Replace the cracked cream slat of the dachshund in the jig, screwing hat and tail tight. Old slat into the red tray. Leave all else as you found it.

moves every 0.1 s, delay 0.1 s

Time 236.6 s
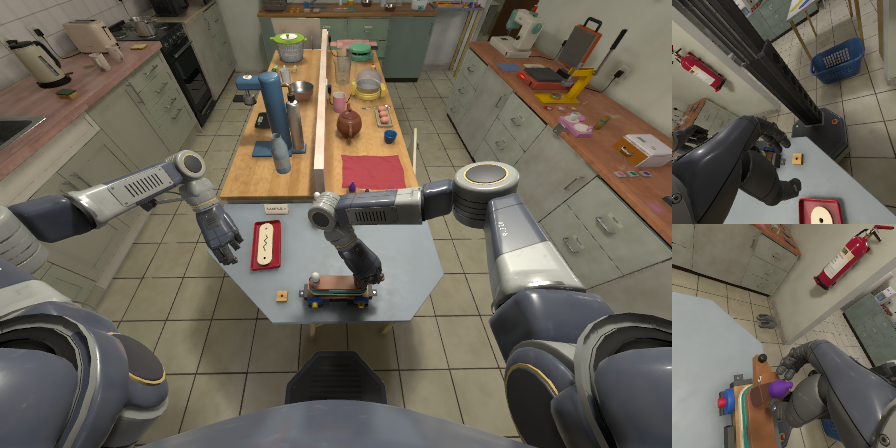C555 R518650314500600500579500439032t515523624i524570625m506570625r490540566l479539560e563572315 L423637325501600500449501586045t515483624i524423626m506423625r490460566l479461559e383562285 E500554

R501502498t500504500i500496500m500495500
Rt500504500i500496500m500495500
Rt500499500i500496500m500495500
Ri500495500m500495500
Ri500495500m500499500
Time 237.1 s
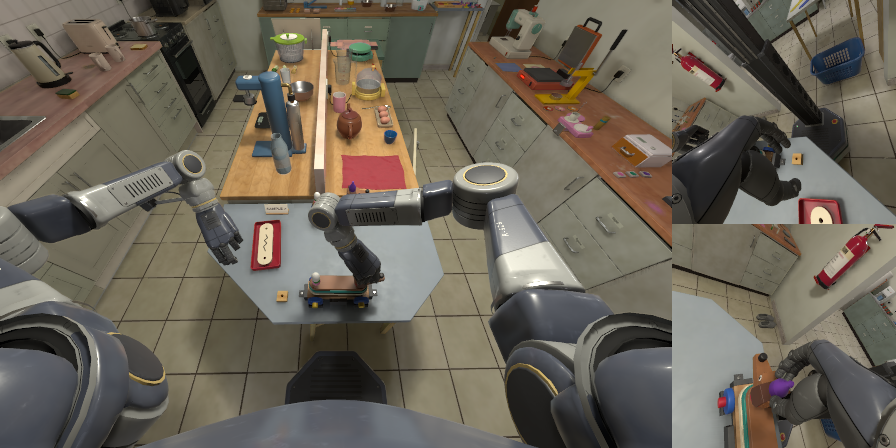C555 R518650314500600500579500438023t515525624i524563625m506563626r490540566l479539560e563572315 L423637325501600500449501586045t515483624i524423626m506423625r490460566l479461559e383562285 E500554

Ri500495500
Ri500497500
R500500499500501500500t500505499i499498499m500496498
R500500499500517500500t500509498i499497498m500494498r500500497l500500497
R500500499500539500500t500507499i499497499m500495499e518510494
R501500499500551500500t500507499i499496499m500495499r500500497l501500497
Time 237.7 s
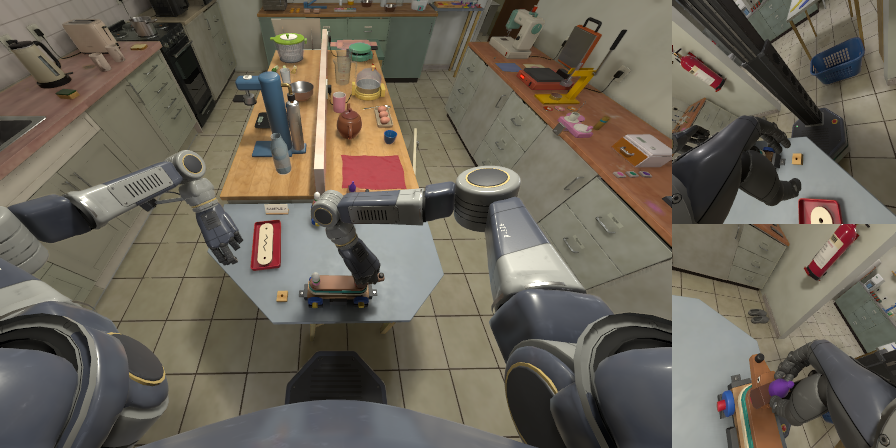C555 R518650314500600500558500419020t515527624i524561625m507562626r490540564l479539557e567575313 L423637325501600500449501586045t515483624i524423626m506423625r490460566l479461559e383562285 E500554

R501500499501554500500t501508499i499495499m499494498r500500497l501501497e534513487
R501500499501554500500t501509498
R501500499500554501500t501510498i499495498r500500497l500500498e542513478
R501500499500554501500t501511497i499494498m500493497r500500497l500500498
R501500499500554500500t501513497l500500498e543512468
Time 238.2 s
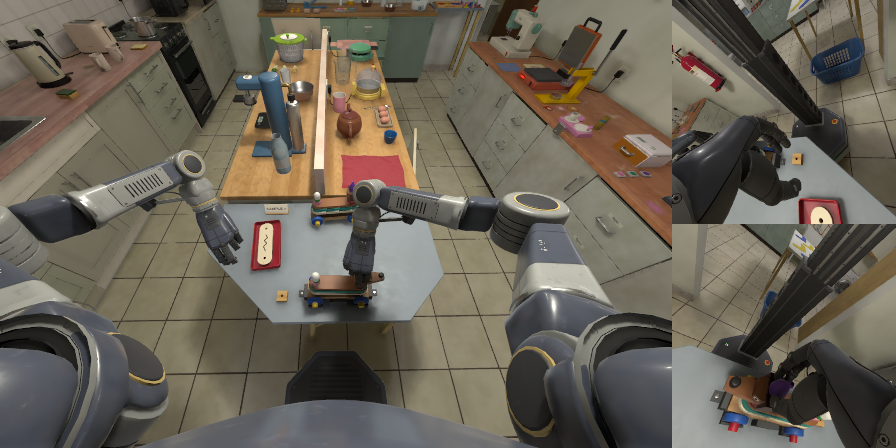C555 R517650314500600500460500408019t515527624i524561625m506561625r491540560l479540554e588582302 L423637325501600500449501586045t515483624i524423626m506423625r490460566l479461559e383562285 E500554

R501500499500554500500r499501497l500501498
R501500499501554500500e539507462
R502500499501554500500m500492497l500501499
R502500499500553500500r500501499l500501499e529500464
R501501499500549500500e521503468
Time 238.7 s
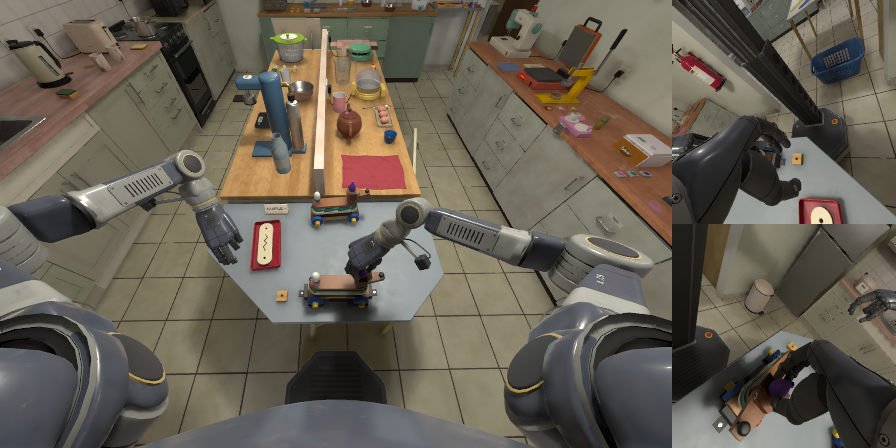C555 R517650314500600500401500486019t515527624i524561625m507562626r490541557l478541552e607585282 L423637325501600500449501586045t515483624i524423626m506423625r490460566l479461559e383562285 E500554

R501501498501544500500e512516467
R501500498501542499500t502512497r500502499e505527465
R501501498500542499500
R501501498500543500500
R501501498500546500500
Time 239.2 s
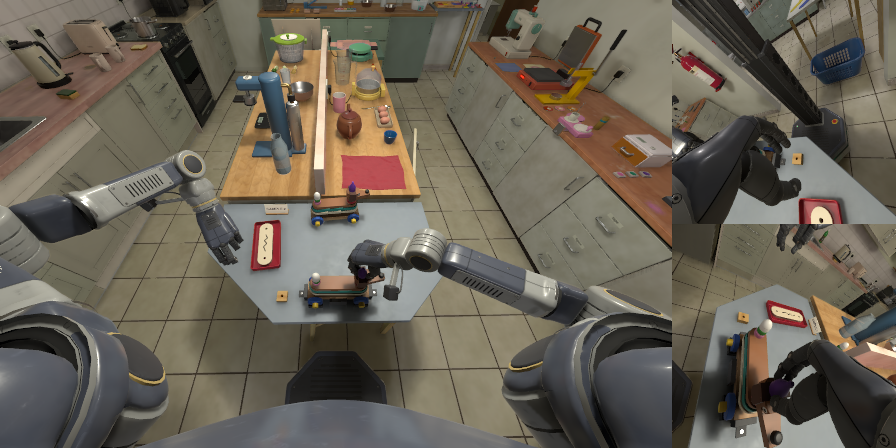C555 R517651314500600500423500563019t515527624i524561625m507562626r490543556l478542551e608601262 L423638325501600500449501586045t515483624i524423626m506423625r490460566l479461559e383563285 E500554

R501501498500549499500
R501500499500552499500
R501500499500554499500
R501500499500551499500
R501500498500544498500
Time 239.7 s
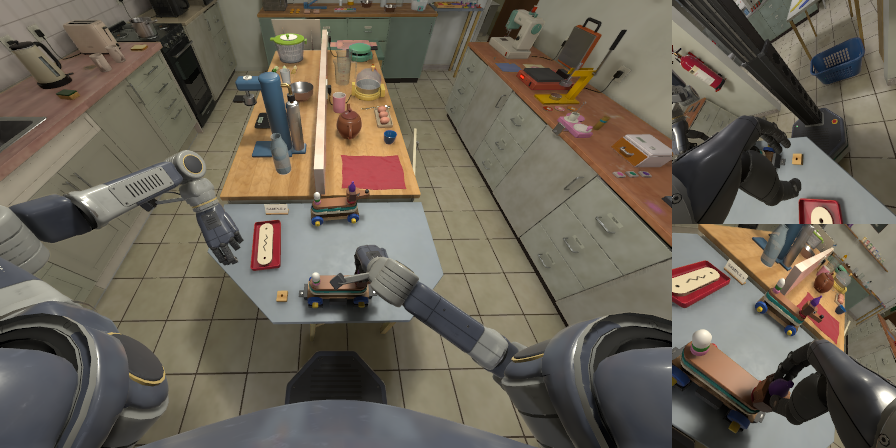C555 R517651315499600500508500600019t515527624i524561625m507561626r490543556l478542551e579626248 L423638325501600500449501586045t515483624i524423626m506423625r490460566l479461559e383563285 E500554

R500499497500539499500
R500500496500530499500
R501501495499515498500
hold
Rt501510498i499495499m499493497
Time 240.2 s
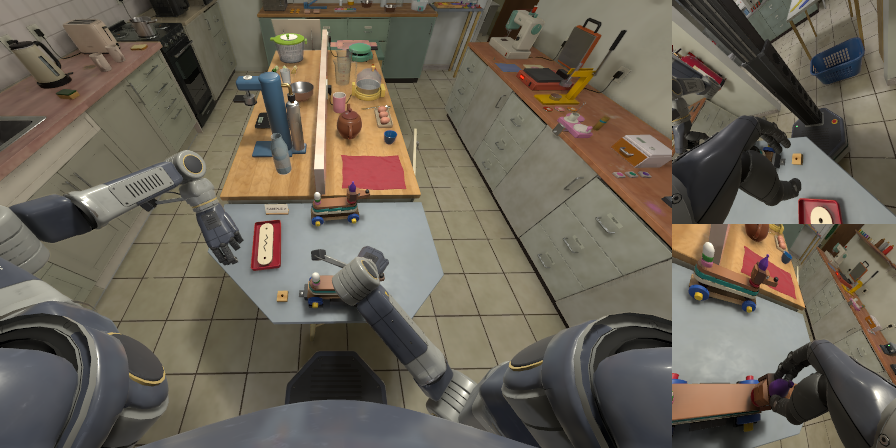C555 R518651315500600500549500587019t515527624i524561625m507561626r490543556l478542551e555632239 L423638325501600500449501586045t515483624i524423626m506423625r490460566l479461559e383563285 E500554

Rt501508498i499496499m499494497
hold
Rt500507498i499497499m500496498
Rt500503500i500499500m500499500
R501500498500499500500t500499500i500501500m500501500
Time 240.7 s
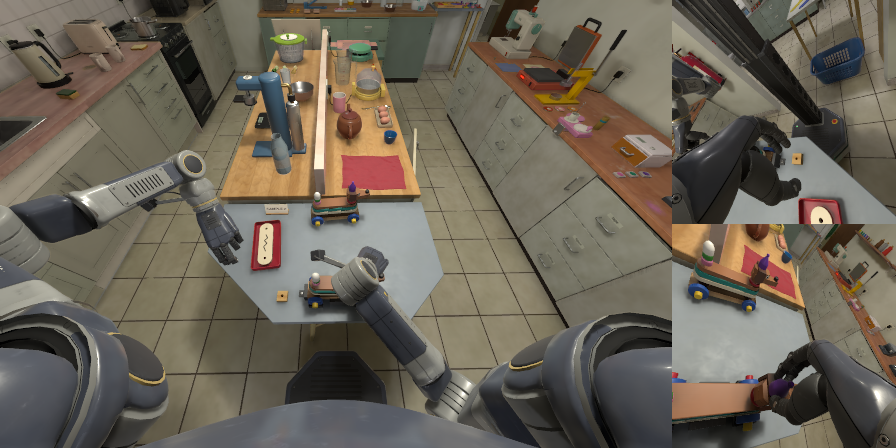C555 R518651315501600500549500587020t516526624i524561626m506562625r490543556l478542551e554632239 L423638325501600500449501586045t515483624i524423626m506423625r490460566l479461559e383563285 E500554

R501498498t500498500i500502500m500502500
R501497499500499501500t500497500i500503500m500503500
R501497500500488501500t500496500i500504500m500504500e525499512
R501499499500474500500t500496500i500509500m500509500r500499502l501498502e551494520
R502500499500467500500t500498500i500507500m500507500r500498506l500498505e557488517
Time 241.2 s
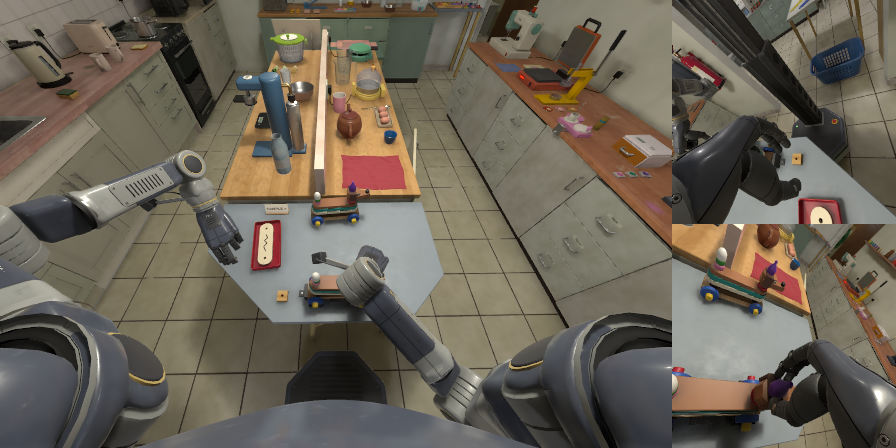C555 R518650315500600500530500595030t516522624i524567626m506568626r490543556l478541551e566631244 L423637325501600500449501586045t515483624i524423626m506423625r490460566l479461559e384563285 E500554

R502500498500460500500r500498504l501498505
R501500498500451500500r500497504l500499503e566471515
R500500497499447500500r500498503l500500502
R500499498499447501500t500501500r500499503l500500502
R500499499500450501500r500500502
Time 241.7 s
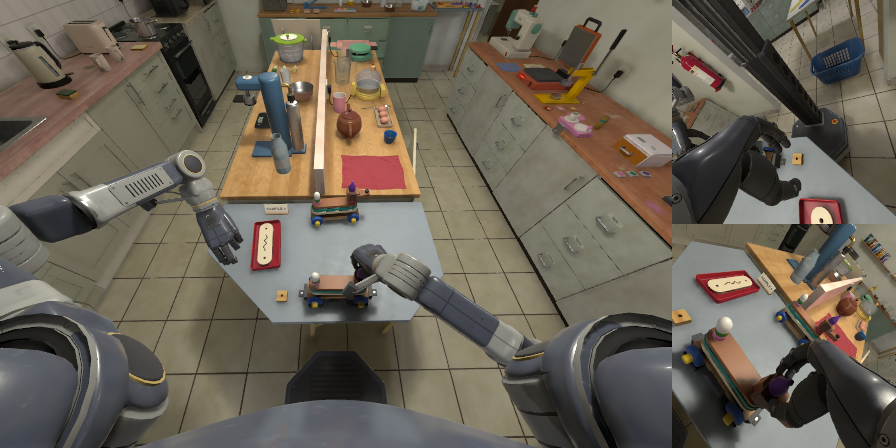C555 R517650314502600499444502583035t515521624i524571626m506572626r490539563l478539557e598614254 L423637325501600500449500586045t515483624i524423626m506423625r490460566l479461559e383563285 E500554

R500499500500453502500i499500500r500500502l501500502
R500499500500454501500e525450542
R500498501500455501500r500501501
R500498501500455501500r500501501l500500501e498473538
R499498501500452501500
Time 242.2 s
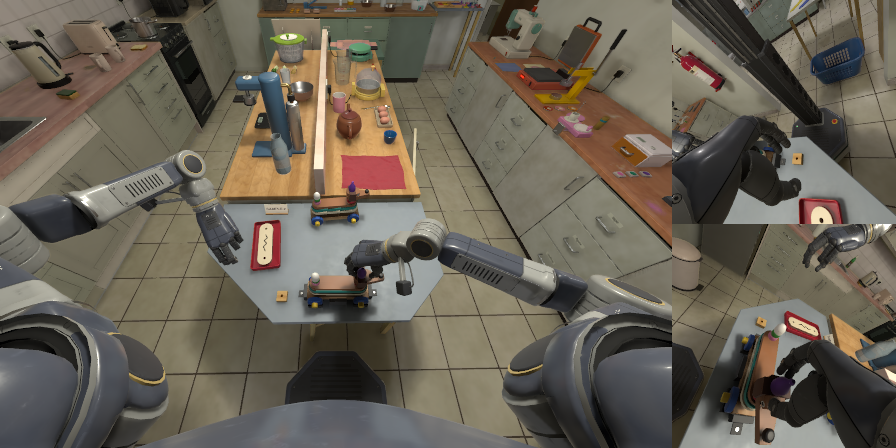C555 R518650314502600500401502511035t516522624i523572626m506572626r490540565l479539559e609591274 L423637325500600500449500586045t515483624i524423626m506423625r490460566l479461559e383563285 E500554

R499498499500447501500
R499499498499445501500
R499499498499445501500e465491543
R500499499500446501500
R500500499500446500500e458486539
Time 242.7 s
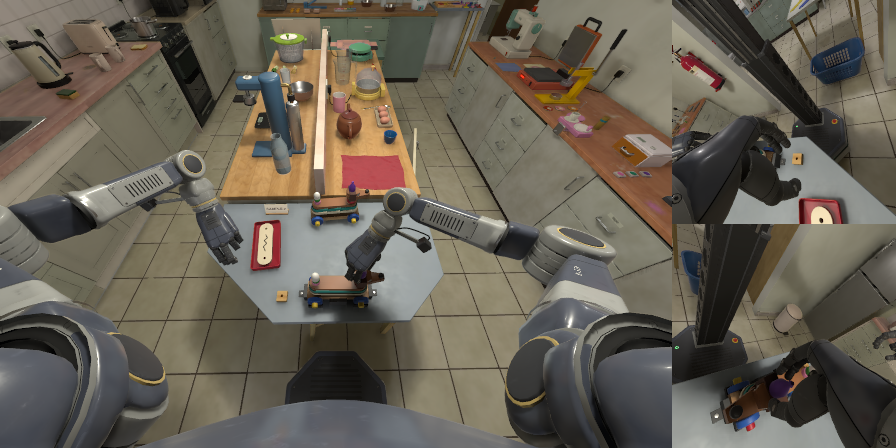C555 R518650314500600500438500421035t516522624i523572626m506572626r490540566l479539560e594586296 L423638325500600500449500586045t515483624i524423626m506423625r490460566l479461559e383563285 E500554

R500500498500445500500e455480538
R501499499500445500500e455479532
R501499499500446500500
R501500499500446500500e460486518
R502500499500446500500
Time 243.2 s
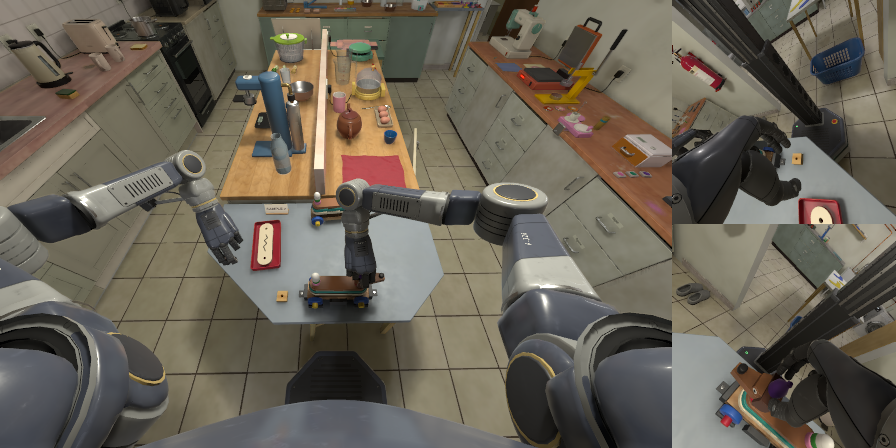C555 R518650314500600500537500407035t516522624i523572626m506572626r490540566l479539560e571577311 L423637325501600500449501586045t515483624i524423626m506423625r490460566l479461559e383562285 E500554

R502500499500447500500e469485511
R501500499500464500500
hold
R502499499500498500500
R502500499
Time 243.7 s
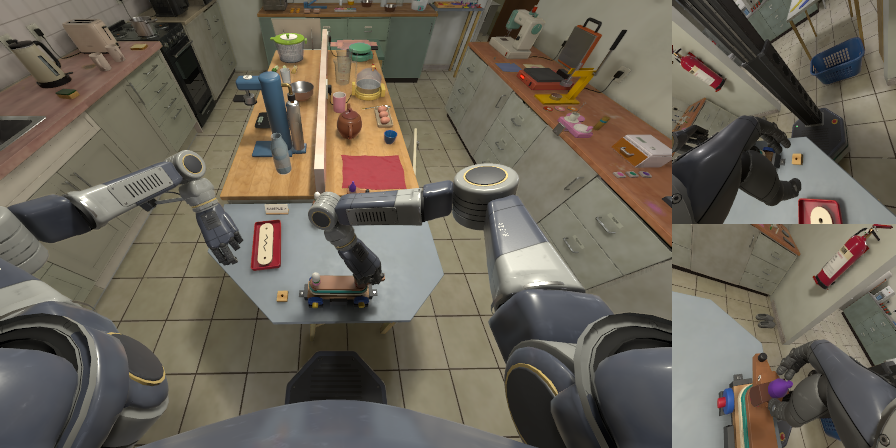C555 R518650314500600500579500438035t516522624i523572626m506572626r490540566l479539560e563572315 L423637325501600500449501586045t515483624i524423626m506423625r490460566l479461559e383562285 E500554

Rt499502500i500497500m500497500
R500501498t499505500i500494500m500494500
R500502498i500494500
Rt500505500i500494500m500494500
Rt500499500i500494500m500494500
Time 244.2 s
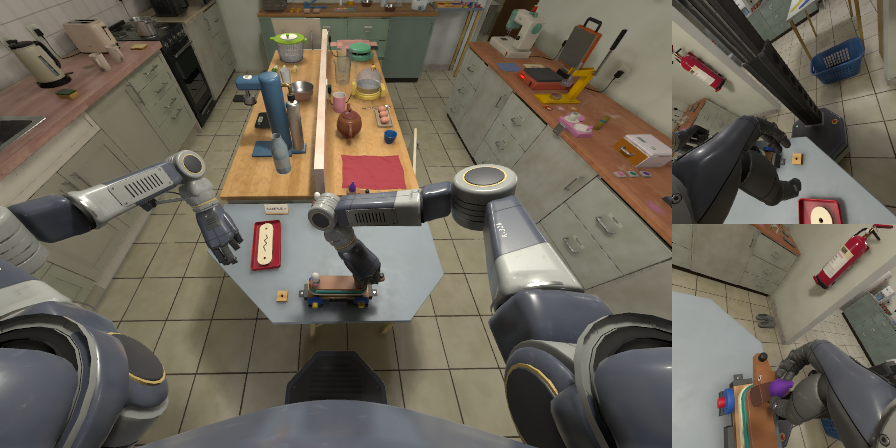C555 R518650314500600500579500438024t515526624i523565626m506566626r490540566l479539560e563573315 L423637325501600500449501586045t515483624i524423626m506423625r490460566l479461559e383562285 E500554

Rt500499500i500494500m500494500
Ri500499500m500494500
Rt501506499i500497499m500498499
R500500499501502500500t501511498i500496498m500498498r500500498l500500498
R500500499501519500500t501511498r500500497l501500497
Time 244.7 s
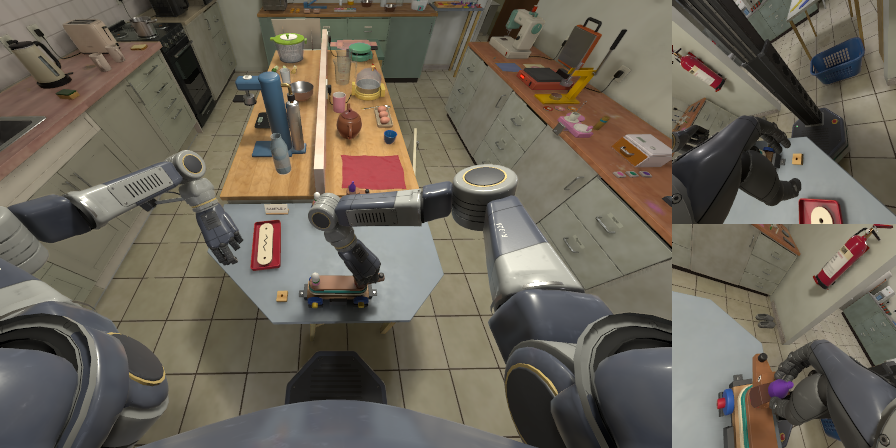C555 R518650314500600500578500437021t515526624i524562626m506562626r490540565l479539559e563573315 L423637325501600500449501586045t515483624i524423626m506423625r490460566l479461559e383562285 E500554

R501500499500540500500t501510498i499495499m500496498e521511493
R501500499500552501500m500495498r500500497l501501497
R501500499500555501500r500500497e535514486
R501500499500555501500t502510498i499494498m500494498l500500498
R501500499500555500500t502512497i499493497r500500497l500500498e541513477
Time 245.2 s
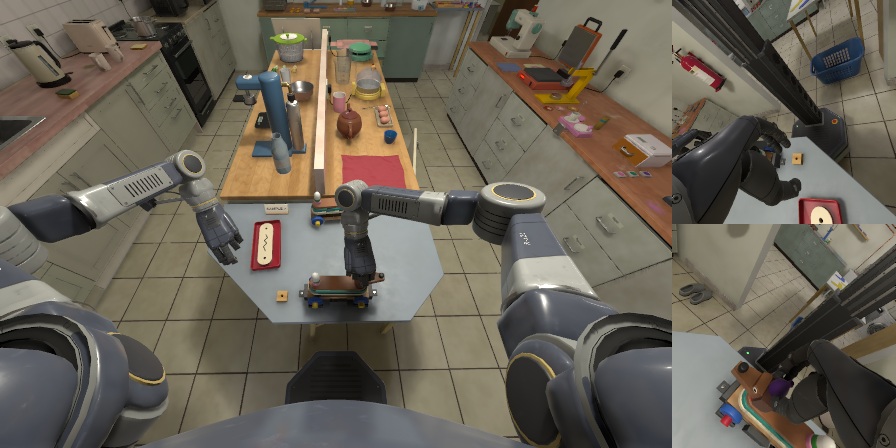C555 R517650314500600500497500400020t514527624i524562626m506563626r491540561l479540555e579580308 L423637325501600500449501586045t515483624i524423626m506423625r490460566l479461559e383562285 E500554

R501500499500555500500i499493498m500493497l500500498
R501500499501554500500t503512497r500501497l500501498e544512466
R501500499501554500500l500501498
R502500499500555501500r499501498e538509460
R502500499501553501500
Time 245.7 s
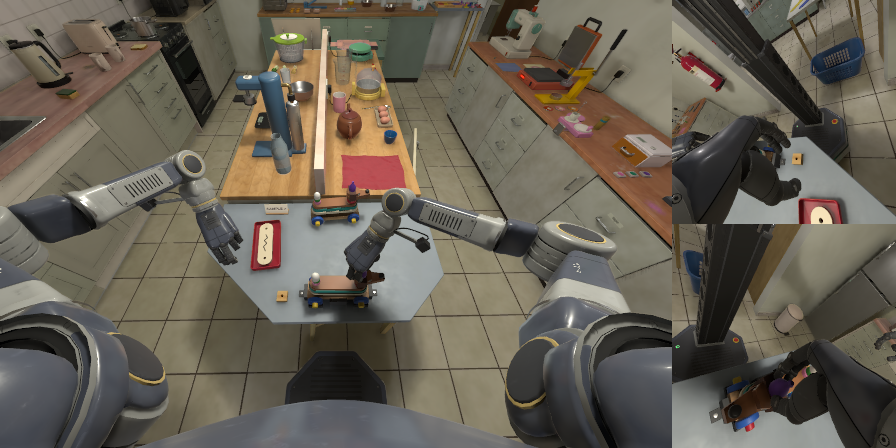C555 R517650314500600500412500452020t514528624i524562626m507562625r490541557l479541552e602586289 L423637325501600500449501586045t515483624i524423626m506423625r490460566l479461559e383562285 E500554

R502500499501551500500t503512497r499501499l500501499
R501501498500548500500e518511463
R501501498500545500500e510520463
R501500498501544499500t504512497r500502499
R501501497501544499500e491538462
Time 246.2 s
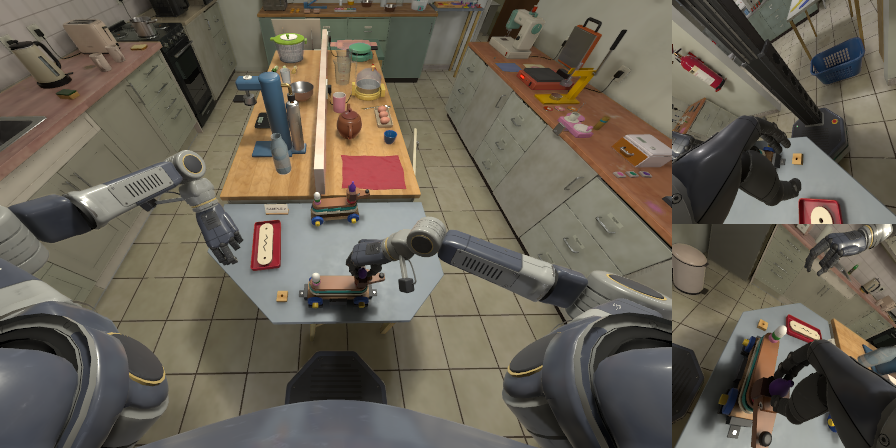C555 R517651314500600500408500539020t515528624i524562626m507563625r490542556l478542551e610594268 L423637325501600500449501586045t515483624i524423626m506423625r490460566l479461559e383563285 E500554

R500501498501544500500
R500500499501532500500
R500499499501514499500
hold
R500500499500500499500
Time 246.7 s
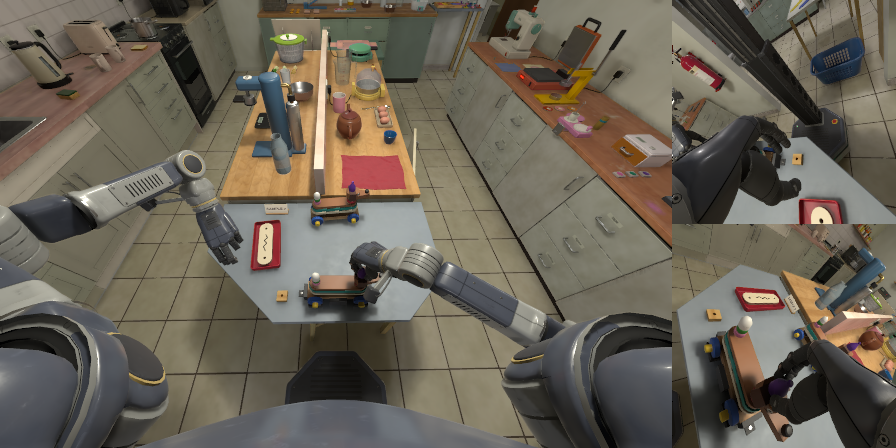C555 R517651315500600500435500576020t515527624i524562626m507562625r490543556l478542551e603609256 L423637325501600500449500586045t515483624i524423626m506423625r490460566l479461559e383563285 E500554

hold
R501500498500510500500
R501500498500531500500
R500500498500547499500
R500500499500553499500
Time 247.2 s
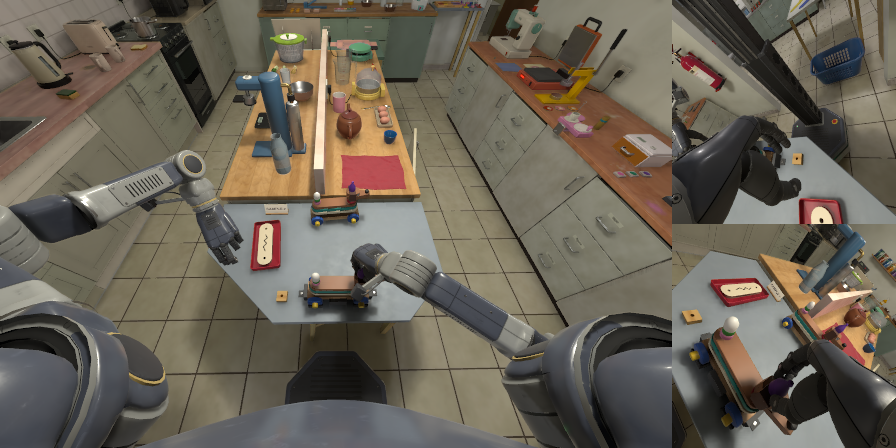C555 R517651315500600500470500595020t516528624i524562626m507562625r490543556l478542551e590620250 L423637325500600500449500586045t515483624i524423626m506423625r490460566l479461559e383563285 E500554

R500500499501550500500
R500499499501543500500
R501499499500538500500
R501500498499529499500
R501500497500515499500
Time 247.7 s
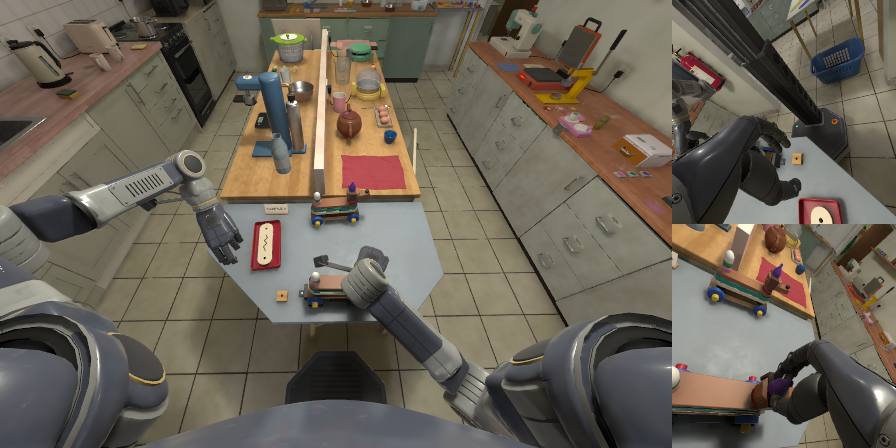C555 R518651315499600500545500589019t515528624i524561626m507562625r490543556l478542551e557632240 L423637325501600500449501586045t515483624i524423626m506423625r490460566l479461559e383563285 E500554

hold
hold
hold
Rt502507499i499496499m499496499
Rt500501500i500499500m500499500
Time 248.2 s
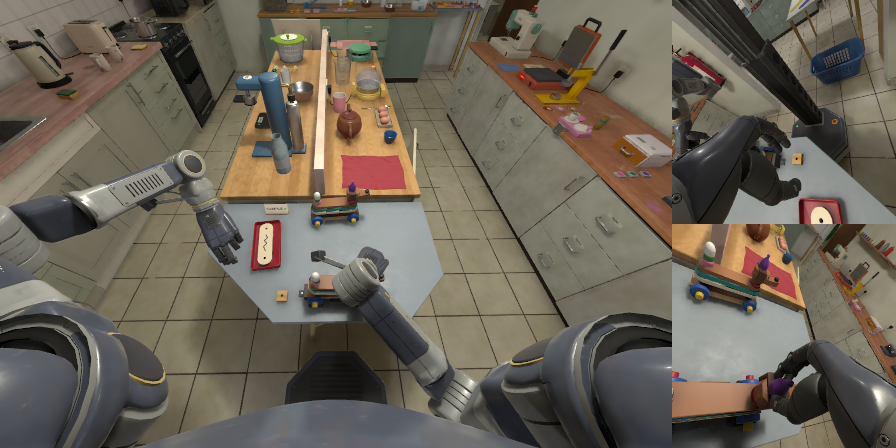C555 R518651315500600501548499588020t515527624i524561626m507562625r490543556l478542551e556632240 L423637325501600500449501586045t515483624i524423626m506423625r490460566l479461559e383563285 E500554

R501498498t500499500i500501500m500501500
R501497498500498500500t500498500i500503500m500503500
R501497499500484500500t500497500i500504500m500504500
R501498500500469500500t500494499i500508499m500507499r500499501l500499501
R502500500500462500500t501496500i499508500m500507500r500499502
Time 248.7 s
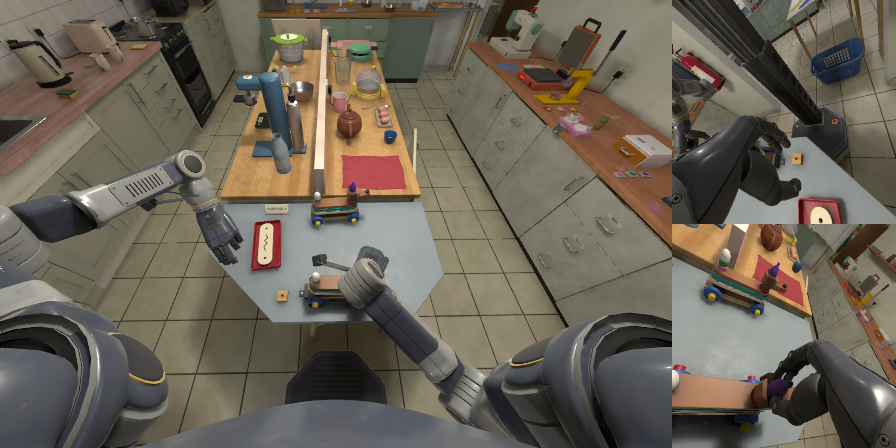C555 R518650315501600501526499596029t514523624i525567626m507568626r490543556l478542551e570630246 L423638325501600500449501586045t515483624i524423626m506423625r490460566l479461559e384563285 E500554

R502501498499460500500t501499500m500504500r500498506l501498505e562475518
R501500497499458500500i499502500r500499504l501499504
R500499498500459501500t500501500r500497504l501498504
R500498499500473501500r500499505l501499503
R500498499500490501500
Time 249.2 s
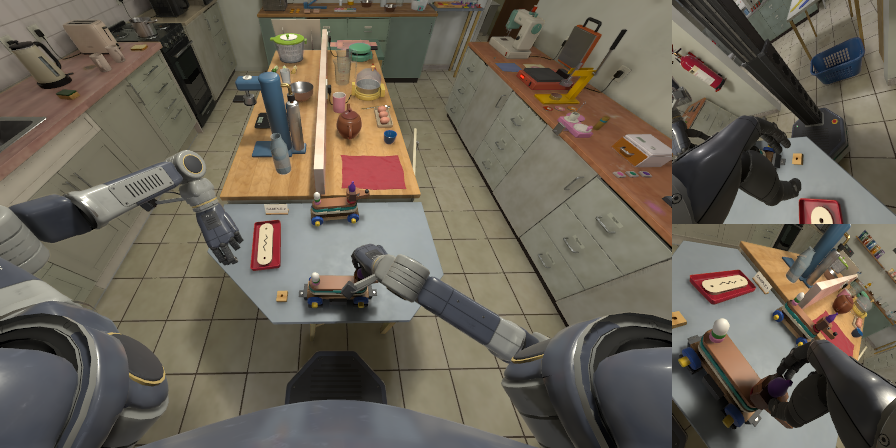C555 R517650315501600500459500591035t515522624i523572626m507572626r490539563l479539557e596615254 L423637325501600500449501586045t515483624i524423626m506423625r490460566l479461559e383563285 E500554

Rl500500502
R500500499
Rr500500501l500500501
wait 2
R500501499
R500501499500499500500
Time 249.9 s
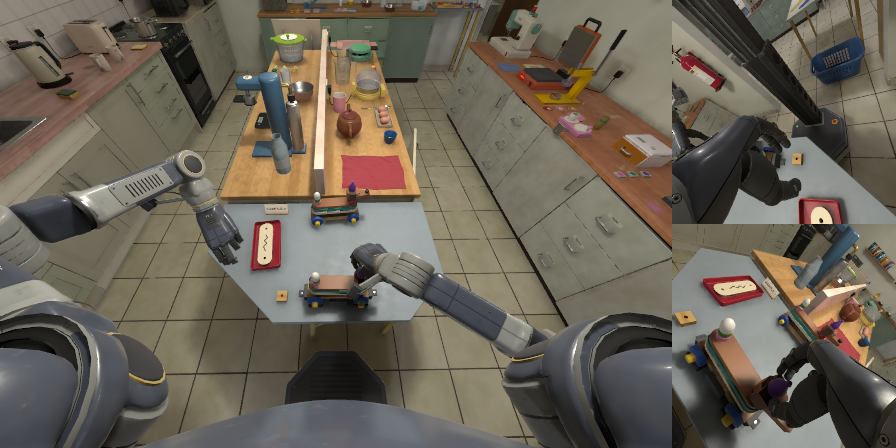C555 R517650315500600500458500591035t515522624i523572626m507572626r490540566l479539559e597615254 L423637325501600500449501586045t515483624i524423626m506423625r490460566l479461559e383563285 E500554

hold
hold
Rt500505500i500494500m500494500
R500501499
Ri500494500m500494500
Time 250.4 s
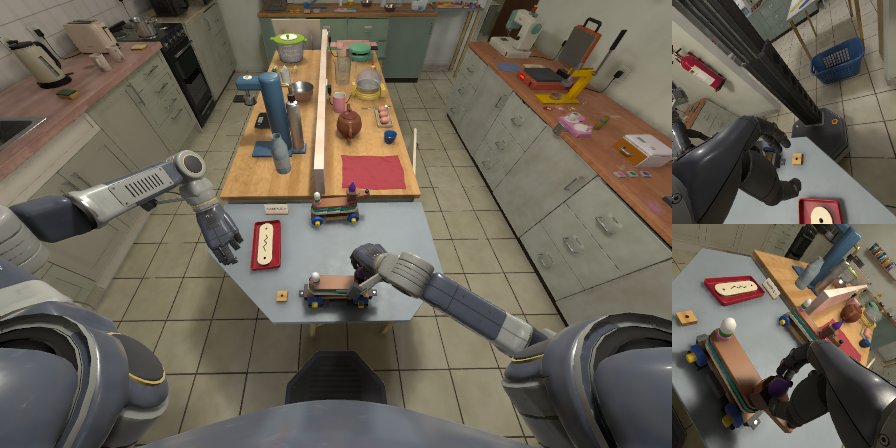C555 R517651315500600500457500590027t515525624i523568626m507567626r490540566l479539559e597615254 L423637325501600500449501586045t515483624i524423626m506423625r490460566l479461559e383563285 E500554

Rt500504500i500494500m500494500
Rt500499500i500494500m500494500
Ri500494500m500494500
Rt500505499i500497499m499497498
Rt501518495i499494497m499494496r500501498l500501499
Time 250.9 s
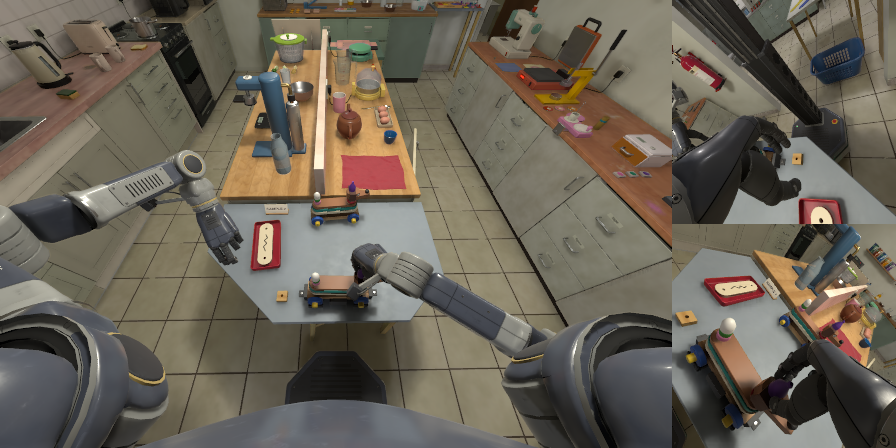C555 R517651315500600500457500590022t515525624i524561626m507561626r490540566l479539559e597615254 L423638325501600500449501586045t515483624i524423626m506423625r490460566l479461559e383563285 E500554

Rt503529491i498490496m499490495r500500497l501500497
R501499498500503500500t503529489i498487495m499487494
R501499499500518500500t503528490r500500497l501501497
R501499499501533500500i498486495m500486494r500500497l501501497
R500499499501540500500
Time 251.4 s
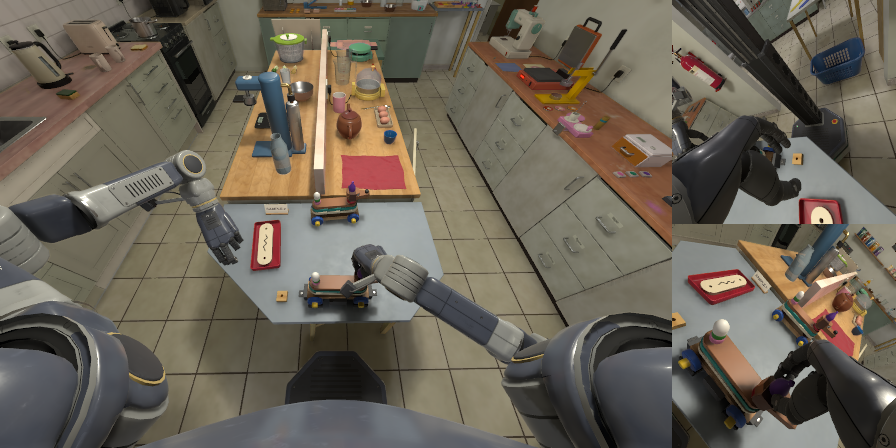C555 R517651314500600500481500598018t514529624i524561625m506562625r490540562l479540555e589621251 L423637325500600500449501586045t515483624i524423626m506423625r490460566l479461559e383563285 E500554

R500499500500541500500r500500497l500500498
R501499500500538500500e434525479
R501498499500535500500t507527490m498485493r500501497l500500498
R501499498500527500500
R501500497500513499500t509527490l500501499
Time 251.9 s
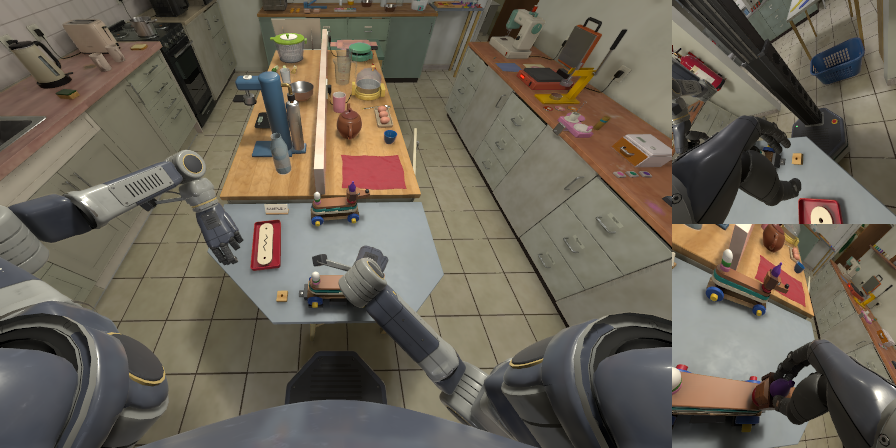C555 R517651315499600500546500589017t511529624i524560625m506562625r490541558l479540552e556632240 L423637325501600500449501586045t515483624i524423626m506423625r490460566l479461559e383562285 E500554

Rm500485493r499501499l500501499
hold
hold
Rt509527490r500501499l500501499
hold
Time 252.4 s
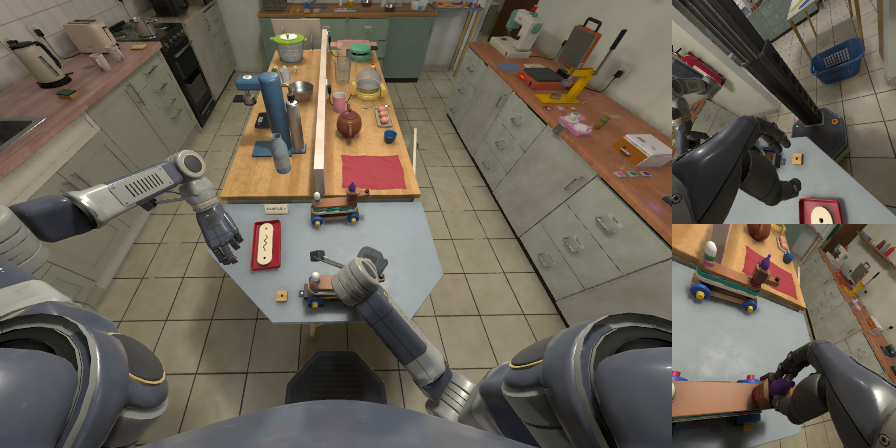C555 R517651315500600500548500588017t512529624i524560625m506562625r490542557l478541551e554632239 L423637325501600500449501586045t515483624i524423626m506423625r490460566l479461559e383562285 E500554

R501498498
Rt510528489r500501499
hold
hold
Rt505516496i498493498m499491497
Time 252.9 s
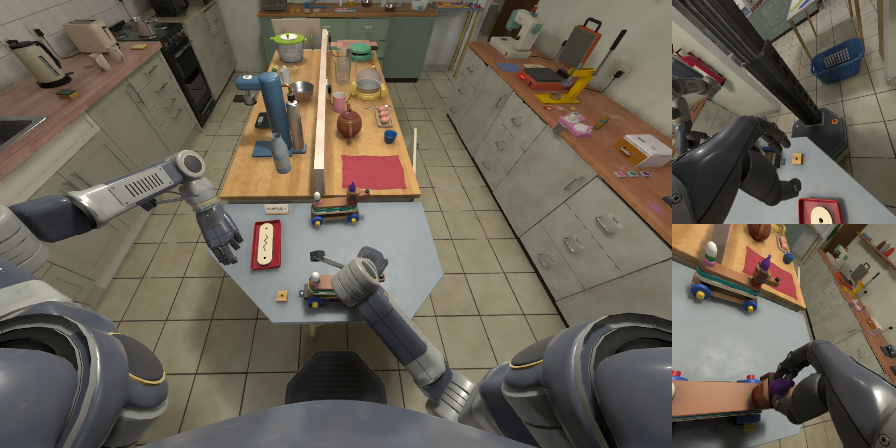C555 R517651314500600500548500588017t513529624i525560625m506562625r490543556l478542550e554632239 L423637325501600500449501586045t515483624i524423626m506423625r490460566l479461559e383562285 E500554

R501498498t500501500i500499500m500499500
R501497498t499499500i500501500m500501500
R501496499500499500500t500498500i500502500m500503500
R501496500500488500500t500497499i500504499m500503499
R501498499500476501500t501494499i500508499m500507499r500499502l500499501e553493525
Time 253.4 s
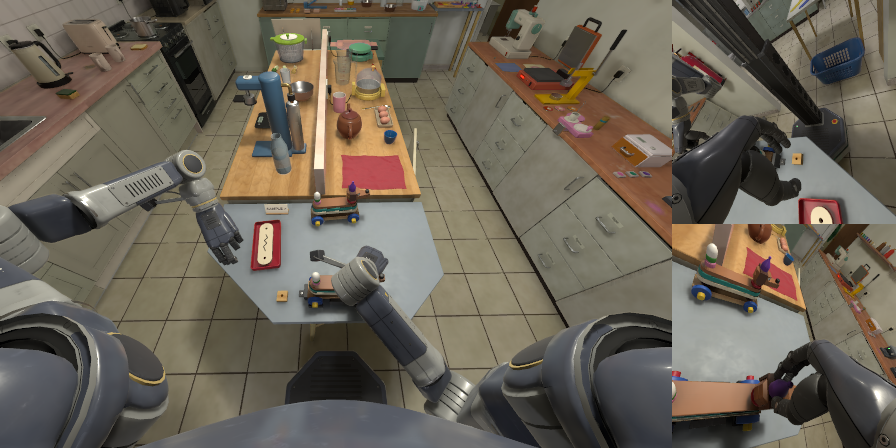C555 R517649315501600500541500591024t512526624i525563625m506566626r490543556l478542550e558632241 L423637325501600500449501586045t515483624i524423626m506423625r490460566l479461559e383562285 E500554

R502500498500471500500t502495500i500508500m500507499r500497503l501498505
R503501498500465500500t502498501i499506501m500505500r500498506l500499504
R501500498500458500500m500501500r500499504l501498504e560473516
R500499498499469501500l500499504
R500499498r500501504l501499504
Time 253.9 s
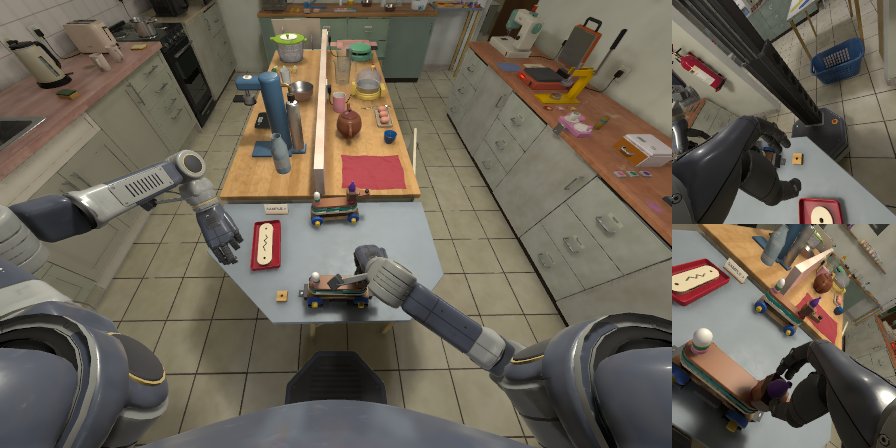C555 R517649314500600500480500598035t514522625i524571626m506572625r490540561l479539556e587622251 L423637325500600500449501586045t515483624i524423626m506423625r490460566l479461559e383562285 E500554

hold
R500500499501500500500
Rr500500502l500500501
R501500499500500500500
Rt501504500i500497500m500498500r500499501
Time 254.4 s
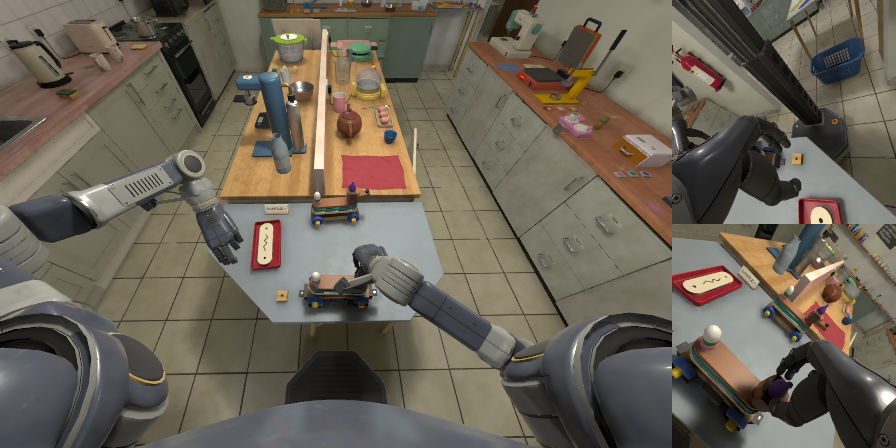C555 R517649314500600500478500598035t514522625i524571626m506572625r490541565l479539559e589621251 L423637325501600500449501586045t515483624i524423626m506423625r490460566l479461559e383563285 E500554

R501501499t501506500i500494500m500495500
R502503500t500506500i500494500
Rt500505500i500494500m500495500
Rt500500499i500494500m500495500
Rt500499500i500494500m500495500
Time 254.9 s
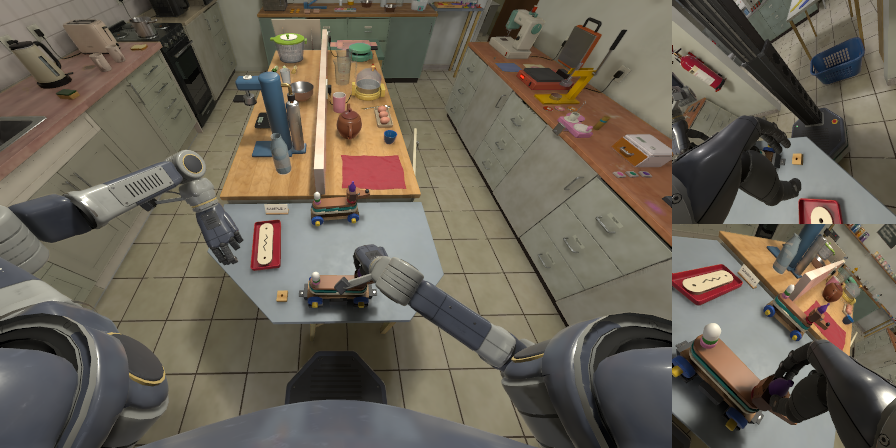C555 R517650315500600500478500598022t515527625i524564626m506565625r490540566l479539559e589621251 L423637325501600500449501586045t515483624i524423626m506423625r490460566l479461559e383562285 E500554

R501500499i500499499m500495500
Rt500503500i499497499m500499500
Rt501515496i499492498m500496498r500500498l500501499
Rt502523493i498488497m499492496r500500497l501500497
R501500498500501500500t502521493l501501497
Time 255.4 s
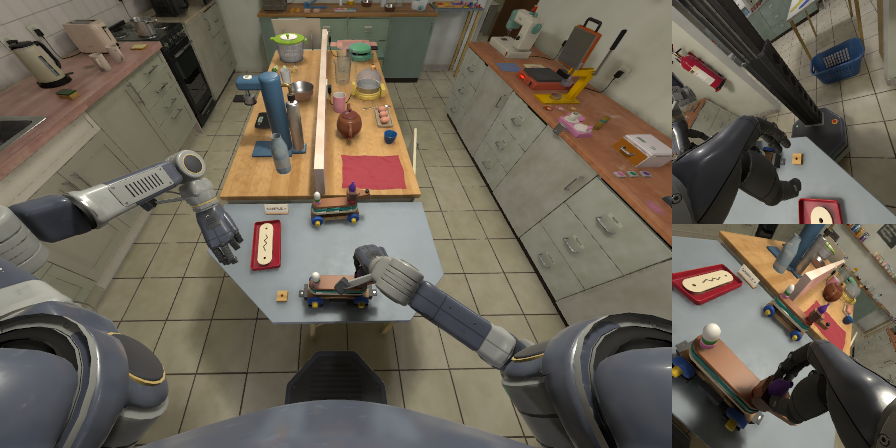C555 R517650315500600500478500598019t515528624i524561626m506563625r490540564l479539558e589621251 L423637325501600500449501586045t515483624i524423626m506423625r490460566l479461559e383562285 E500554

R501500499500516500500t501521494i498487496m499490496r500500497
R501499500500535500500m500490496r500500497l501500498
R501499500500540500500t503523492i497486495m500489495l500500498
R501499499500536500500t507526491m500487495r500500497l500500498
R502499499500532500500t510529490i497486495m499486494l500500498
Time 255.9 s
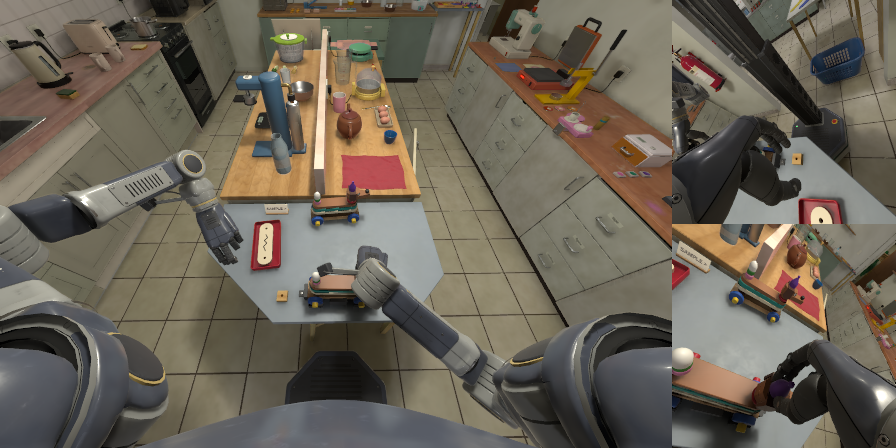C555 R517650315499600500531500595017t509528624i524559626m506563625r490540560l479540555e567630245 L423637325501600500449501586045t515483624i524423626m506423625r490460566l479461559e383562285 E500554

R503499498500521499500t512529490r500501497l500501498
R502500497500508499500t513529489l500501498
Rm499485493l500501498
Rt513529489i496487494r499501499
Rt511525491i496488495m500487494
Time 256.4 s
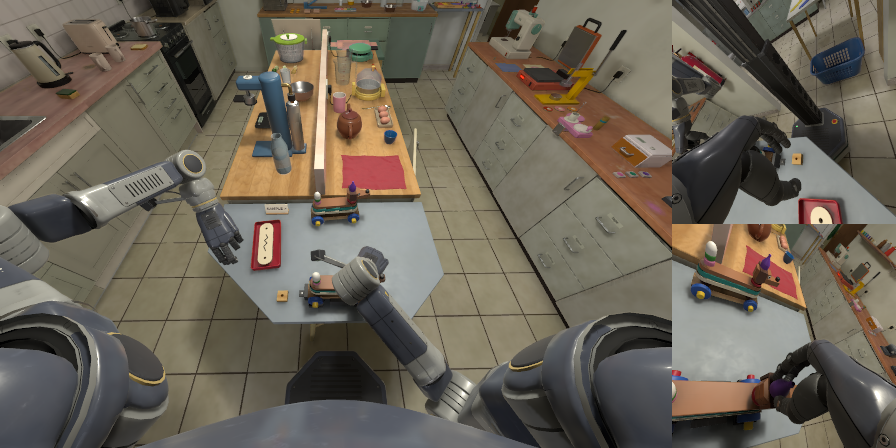C555 R517650315500600500548500588017t510529624i525559626m505563625r490541557l478541552e554632239 L423637325501600500449501586045t515483624i524423626m506423625r490460566l479461559e383562285 E500554

Rt505511497i498495498m500495498r500501500
Rt499500500i501500500m500501500r501499501l500500501
Rt500498500i501501500m500502500
R502499498t500497500i500503500m500503500
R502495498t501497500i500504500m500504500
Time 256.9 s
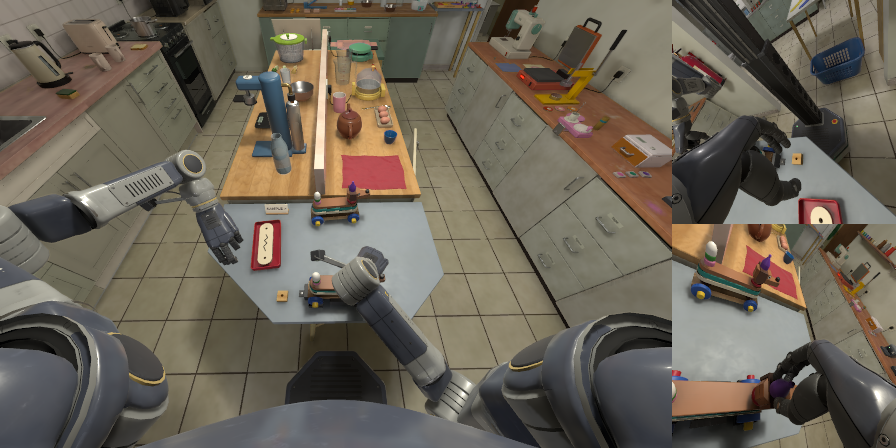C555 R518650315500600500548500588022t509526624i526561626m506565625r491541558l478541552e554632239 L423637325501600500449501586045t515483624i524423626m506423625r490460566l479461559e383563285 E500554

R502490499t503491500i500514499m500509500r500500502l500500502e479499489
R501484499t504491500i498518499m500511500r499500504l500500503
R500478498t504493500i498512500m500508500r499499504l500500503
R501479499501497500500t503497500i498504500r500498503l501498505
R501484499501494500500r500499503l501498503
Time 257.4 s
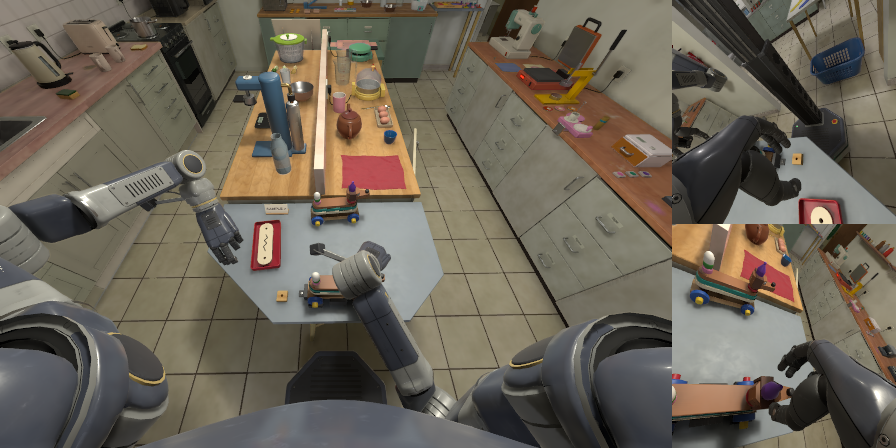C555 R518642315500600500547500589046t514517624i524578625m506577625r490539562l478540556e540631233 L423637325501600500449501586045t515483624i524423626m506423625r490460566l479461559e383563285 E500554

R501490499500489500500l501499503
R502493499500484500500
R503493499500483500500r500501501
R503493499500483500500r500501501
R502494498500482500500r500501501
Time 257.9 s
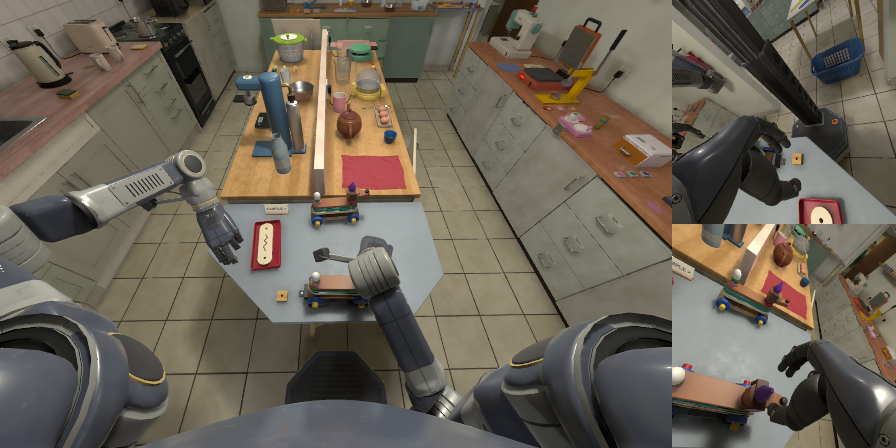C555 R518637315500600500521500598046t514516624i523577625m506577625r490540565l479539559e547632236 L423637325501600500449501586045t515483624i524423626m506423625r490460566l479461559e383563285 E500554

R503494498500482500500
R504494499500483501500r500500501e526499512
R505493499500483501500e521499508
R506493499500482500500e517498505
R506493499500482500500e513498503
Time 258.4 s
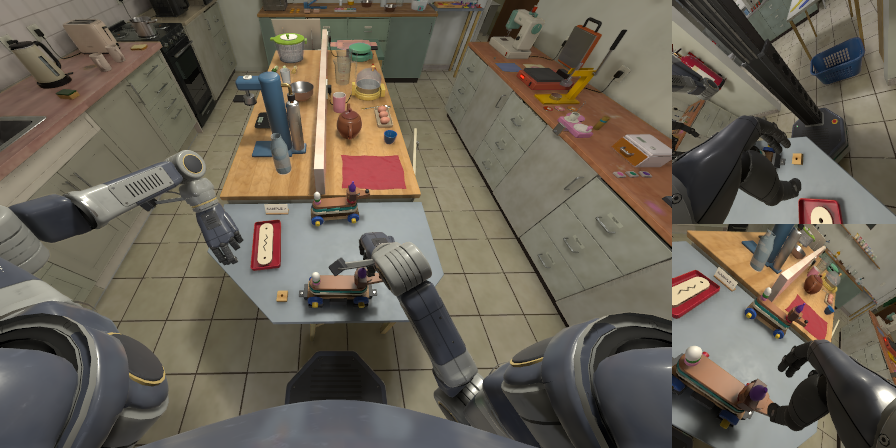C555 R520634315501600500487500599046t514516624i523577625m506577625r490540566l479539559e561631241 L423637325501600500449501586045t515483624i524423626m506423625r490460566l479461559e383563285 E500554

R508493499500483501500e509499503
R509493498500483501500e509499504
R510493498500483500500
R511493499500483500500
R514492499500483500500
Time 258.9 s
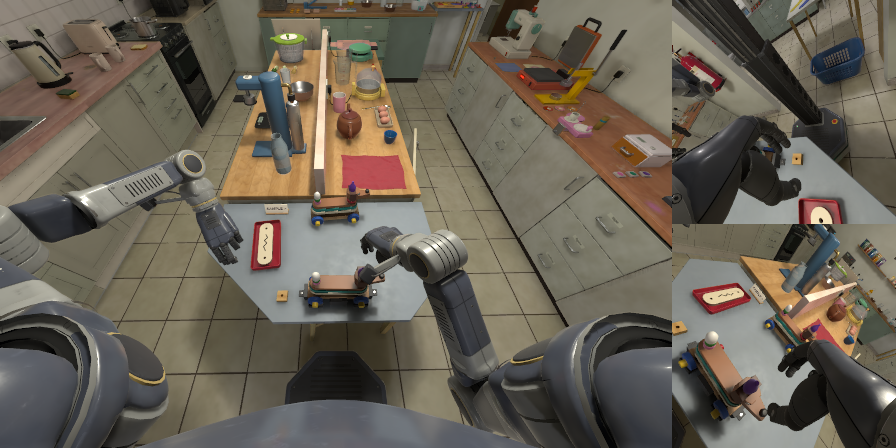C555 R524630315500600500455500589046t514516624i523577625m506577625r490540566l479539559e568630244 L423637325501600500449501586045t515483624i524423626m506423625r490460566l479461559e383562285 E500554

R517491499500483500500
R522490499500484500500
R528489499499484501500
R536488499499483501500
R543487499500483500500
